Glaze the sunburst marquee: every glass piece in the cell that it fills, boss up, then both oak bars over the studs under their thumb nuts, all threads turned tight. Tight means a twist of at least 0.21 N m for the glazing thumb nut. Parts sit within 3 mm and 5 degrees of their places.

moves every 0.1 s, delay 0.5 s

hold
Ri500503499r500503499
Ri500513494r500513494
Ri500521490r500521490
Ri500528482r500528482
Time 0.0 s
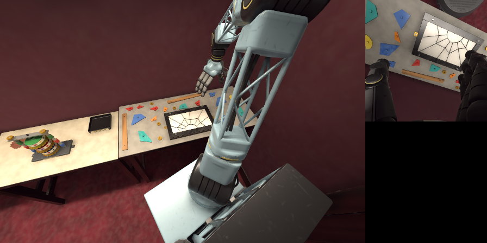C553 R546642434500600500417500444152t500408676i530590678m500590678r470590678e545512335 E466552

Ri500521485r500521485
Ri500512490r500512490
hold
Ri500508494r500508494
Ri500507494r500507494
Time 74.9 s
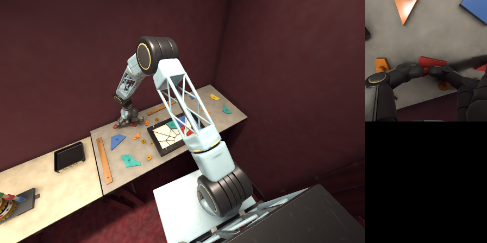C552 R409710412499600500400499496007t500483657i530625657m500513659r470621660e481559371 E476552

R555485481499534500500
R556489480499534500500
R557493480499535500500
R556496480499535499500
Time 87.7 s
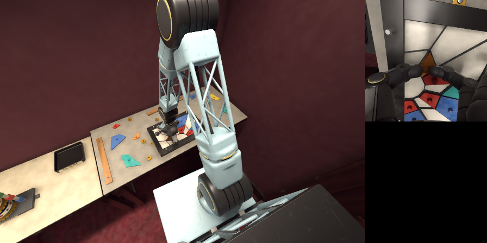C552 R479706377498600501442498581012t500481657i530625657m500516659r470626656e503526349 E476552

R477483487501499500500t500501501
R462483478501498500500m500499501r500499501
R451487472500497500500
R446491470500496500500
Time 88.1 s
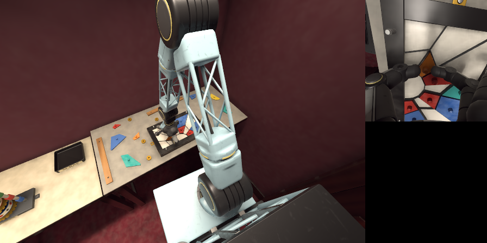C552 R479705377498600501441498581020t500477657i530625657m500520659r470626656e503526348 E476552

R446495470500496500500e473500479
R446497469500497500500
R446500470500497501500
R446503469500496501500
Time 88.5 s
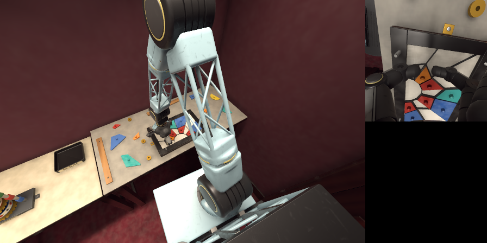C552 R464698368498600501439498579019t500477658i530625657m500520660r470625656e496522337 E476552

R447506470501496501500
R448510471501497501500
R457514475500498501500
R471517483500498500500
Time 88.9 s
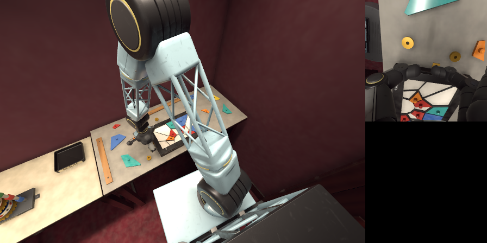C552 R440697355498600502435497576019t500478658i530625657m500520660r470625657e483523327 E476552

R485514492
R495506497
hold
hold
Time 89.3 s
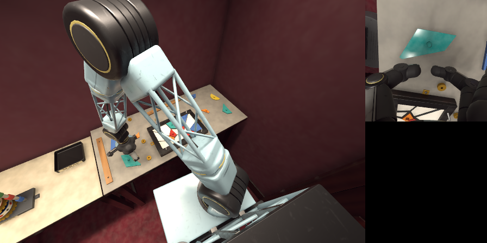C552 R418701342498600503432497573019t500478658i530625657m500520660r470625657e468529320 E476552

R500500500
hold
R500500501
hold
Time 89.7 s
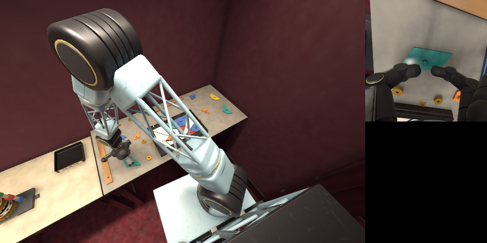C552 R414705340498600503431497572019t500478658i530625657m500520660r470625657e463532319 E476552

R499500500
hold
hold
R500507500
R500513499
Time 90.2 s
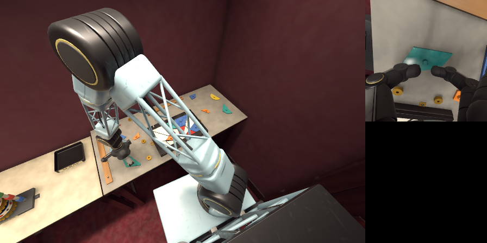C552 R414705340498600503431497572019t500478658i530625657m500520660r470625657e463532319 E476552

R499514499
R500512499
R500508500
R500505500
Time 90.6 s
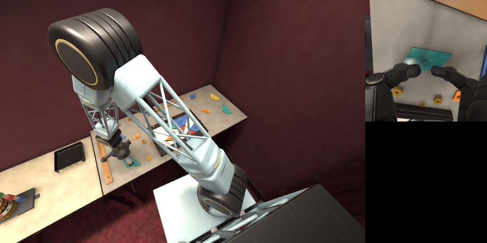C552 R414705340498600503431496572019t500478658i530625657m500520660r470625657e462533320 E476552

hold
hold
hold
R501501501t500502501m500496500
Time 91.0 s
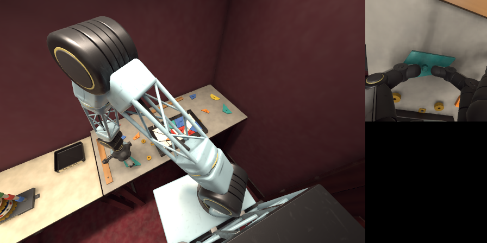C552 R414711339498600502431497572019t500478658i530625657m500520660r470625657e458536321 E476552

Rt500504501m500495500
Rm500495500
Rt500504501m500495500
Rt500498501m500498500
R500501501500499501500t500503498i500497502m500492495r500497502
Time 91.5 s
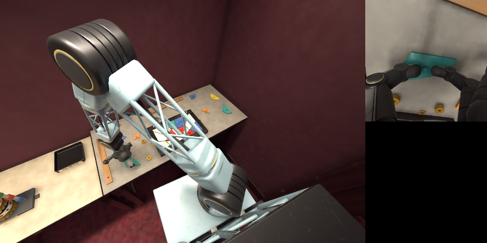C552 R414712340498600502431497572017t500478657i530625657m500519660r470625657e458536321 E476552

Rt500508495i500494505m500484490r500494505
R501501500500500500500t500513492i500493506m500478485r500493506
Ri500492506m500480487r500492506
Rt500514493i500492506m500479487r500492506
Ri500492506r500492506
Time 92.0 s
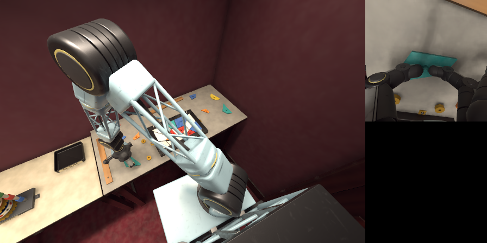C552 R414712340498600502431497572010t500481658i530625657m500515661r470625657e459536321 E476552

Ri500492505r500492505
Ri500512490r500512490
Ri500513490r500513490
hold
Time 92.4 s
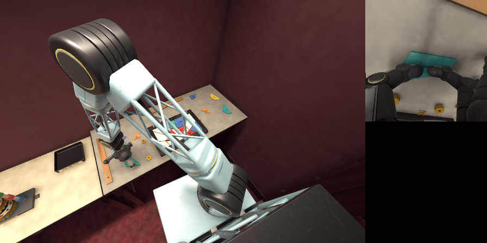C552 R414712340497600502430497572007t500482656i530617664m500512659r470616664e459536321 E476552

Ri500507494r500507494
hold
hold
hold
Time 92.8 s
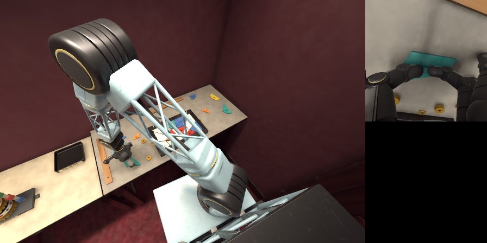C552 R414712340497600502430497572007t500482657i530615664m500513659r470615664e459536321 E476552

hold
hold
hold
R503490502500498500500
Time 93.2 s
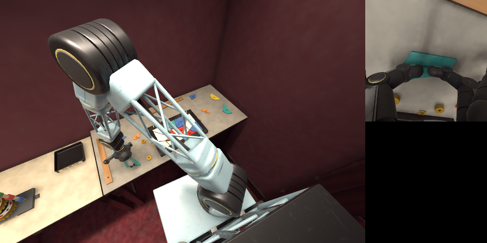C552 R414712340497600502430496572007t500482657i530626656m500513659r470626656e459536321 E476552

R508480506500496500500
R520478515500489500500
R532482523500482500500
R538486528500480500500
R540489529500479500500e532489519
R539492528499478500500e526491513
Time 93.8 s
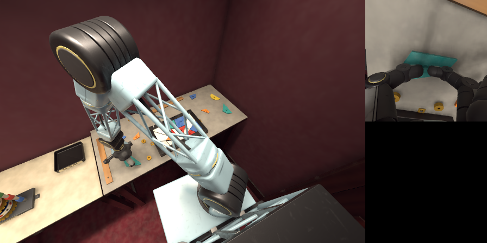C552 R416708341497600502428496570007t500483657i530626655m500513659r470626655e463533321 E476552

R538493528499478499500e524492512
R539494529500478499500e524494512
R540495529500478500500e524495511
R539495528500479500500e523495511
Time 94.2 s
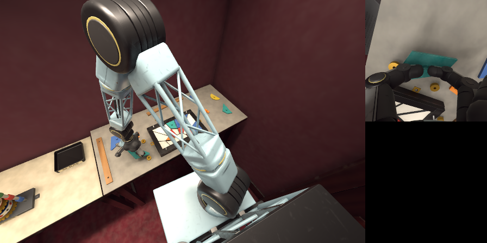C552 R430701352496600502411496545007t500483657i530626655m500513659r470626655e477527330 E476552

R539495528500478499500e521496511
R539496529500478499500e520498511
R539497529500478500500e519499510
R539497529501478500500e519499510
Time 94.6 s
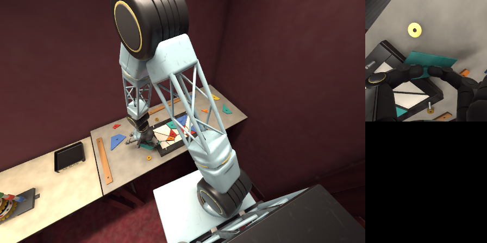C552 R447699365496600500401496514007t500483657i530626655m500513659r470626655e488524335 E476552

R538498528501479500500e523500513
R538498528500479499500
R538499528500478499500
R538499528500478500500
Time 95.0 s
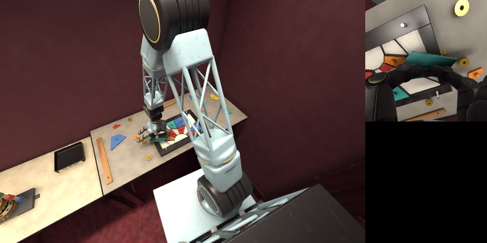C552 R465697377496600499402496480007t500483657i530626655m500513659r470626655e498523340 E476552

R540500529500478500500
R542501530501478499500
R543502532501477499500
R544504532500475500500
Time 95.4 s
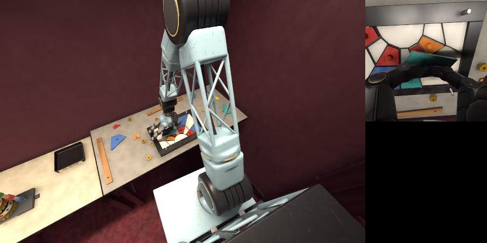C552 R481697390497600498414496449007t500483657i530626655m500513659r470626655e510523347 E476552

R542507531500477500500
R530512522500484500500
R514514511501492500500
R504509503501497499500
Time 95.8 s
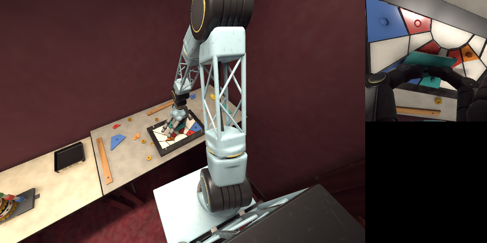C552 R499697403498600498436497423007t500483657i530626655m500513659r470626655e526526355 E476552

hold
hold
R500499500
hold
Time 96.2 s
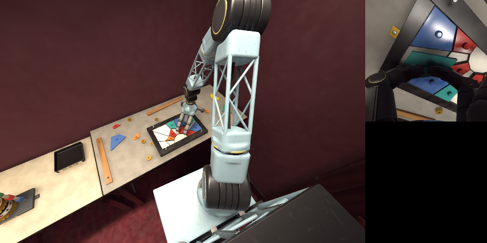C552 R512702413498600497458496409007t500483657i530626655m500513659r470626655e538532363 E476552

R501499500
hold
hold
hold
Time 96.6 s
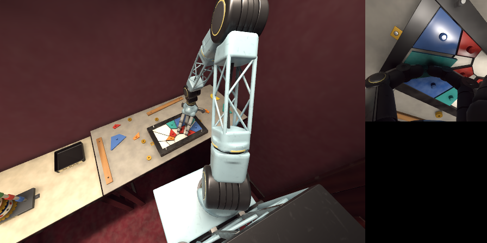C552 R513703413499600497459497409007t500483657i530626655m500513659r470626655e537532363 E476552

R501501501501499501500
R501504501
R501505500
R500505500
R500505500
R500504500
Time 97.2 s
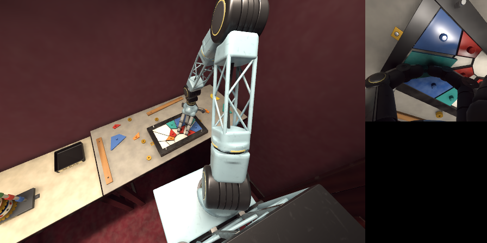C552 R513703413498600498459497409007t500483657i530626655m500513659r470626655e538532363 E476552

R500502500
hold
hold
R500500500t500507497m500488494
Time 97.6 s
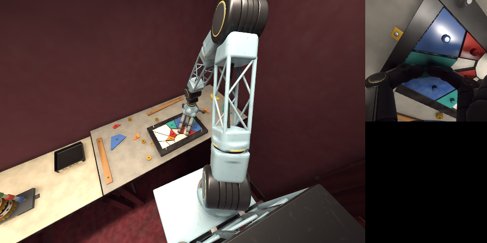C552 R513705413498600498459497409007t500483657i530626655m500513659r470626655e538534365 E476552

Rt500500501m500499500
Rt500499500m500501500
hold
R500501500t500499499m500500499
Rt500499499m500501499
Rt500495500m500505500
Rt500495500i500499501m500506500r500499501
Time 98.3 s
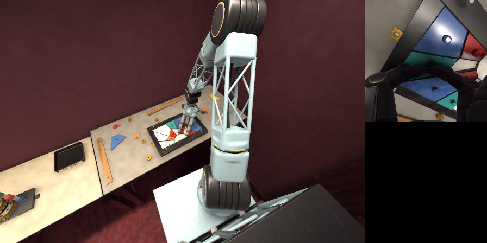C552 R513706414498600498459497409010t500481658i530626655m500515660r470626655e538534365 E476552

Rt500495501
Rt500498501m500502500
R503496503t500499501i500499501r500499501
R507489508500501500500e504495495
R514485519500503500500t500501500e509496495
R524485532500505500500t500502500e516501500
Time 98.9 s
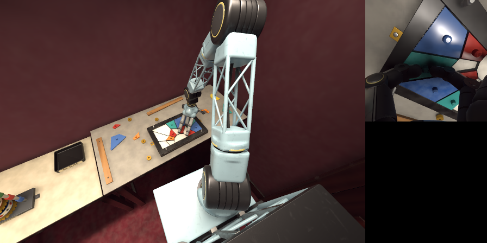C552 R513706414498600498459497409018t500478657i530626655m500519660r470626656e538534366 E476552

R531488541500506500500
R534491544500506500500
R534494545500506500500
R534496546501506500500
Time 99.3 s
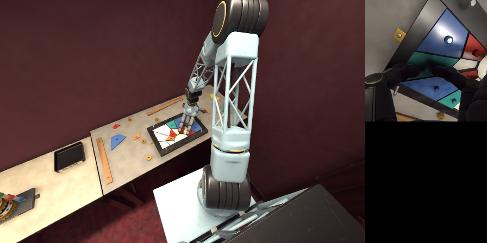C552 R515703416498600498458498409021t500476658i530625656m500520660r470625657e540533364 E476552

R535498546501507500500
R535499545500507499500
R534500545500506499500
R534501546501506499500
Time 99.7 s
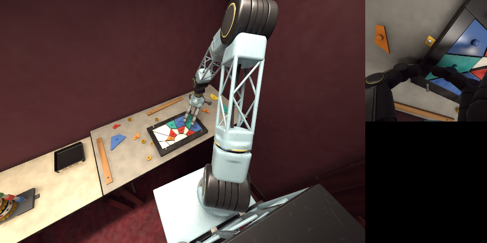C552 R529698434498600498451497413019t500478658i530625657m500520660r470625657e549537368 E476552

R535503546501507499500e510527519
R534505546501507500500e509531520
R533508545501506500500
R533510543501506499500
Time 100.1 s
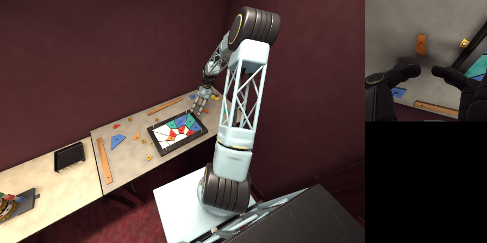C552 R544697454498600498442497419019t500478658i530625657m500520660r470625657e556547376 E476552

R527513535501505499500
R517515524501503499500
R509512513501502499500
R503506505
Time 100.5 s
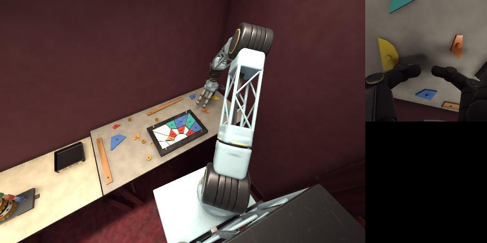C552 R559698474498600498434497425019t500478658i530625657m500520660r470625657e562561385 E476552

hold
R499500499501500500500
hold
hold
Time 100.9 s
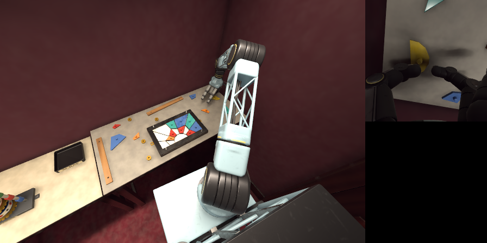C552 R569704488498600497429497429019t500478658i530625657m500520660r470625657e564574391 E476552

hold
hold
hold
R500499499
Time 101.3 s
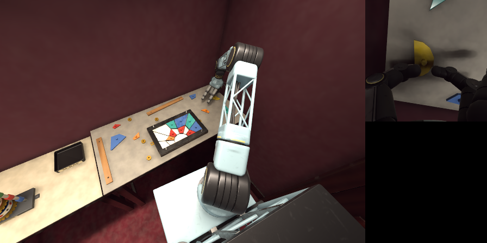C552 R569705488499600498429498430019t500478658i530625657m500520660r470625657e564574391 E476552

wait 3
R501507501
R503514502
R503516502
R502512501
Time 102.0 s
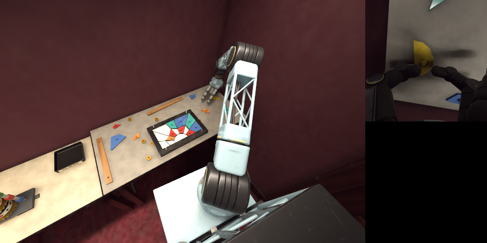C552 R569705488499600499429498430019t500478658i530625657m500520660r470625657e564574391 E476552

R500507499
R500505500
hold
hold
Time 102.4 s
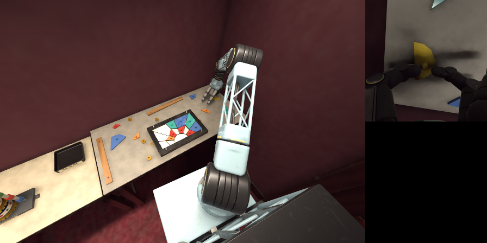C552 R570710489498600498429498430019t500478658i530625657m500520660r470625657e565577392 E476552

hold
Rt500502500m500497500
Rt500504500m500495500
hold
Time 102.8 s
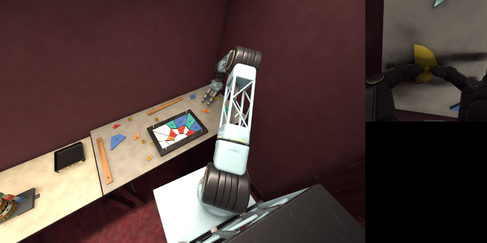C552 R571712489499600499429498430019t500478657i530625657m500520660r470625657e565579393 E476552

Rm500495500
Rt500503500m500495500
Rt500500499i500499501m500496498r500499501
Rt500506496i500494505m500489493r500494505
Rt500511493i500493506m500481487r500493506
Rt500512493i500493506m500480487r500493506
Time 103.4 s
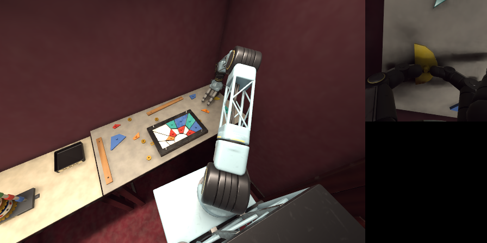C552 R571712489499600499429498430011t500481657i530625657m500516660r470625657e565579393 E476552

Rt500513493i500492506m500480488r500492506
Ri500492506r500492506
Ri500492506m500479488r500492506
Ri500492505r500492505
Rt500513493i500512491r500512491
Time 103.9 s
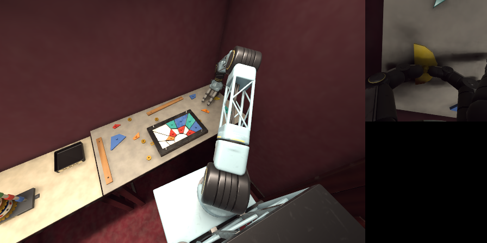C552 R570712489499600499429498430007t500482656i530620661m500513658r470620661e565579393 E476552

Ri500512491r500511491
Ri500513490r500513490
Ri500508493r500509492
hold
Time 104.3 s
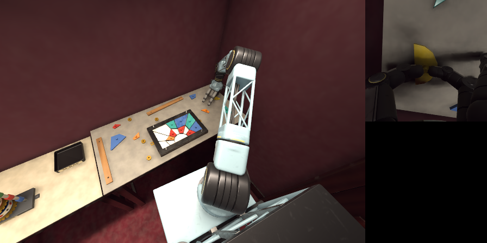C552 R571712489499600499429498430007t500483657i530611668m500513659r470611668e565579393 E476552

hold
Ri500503497
hold
hold
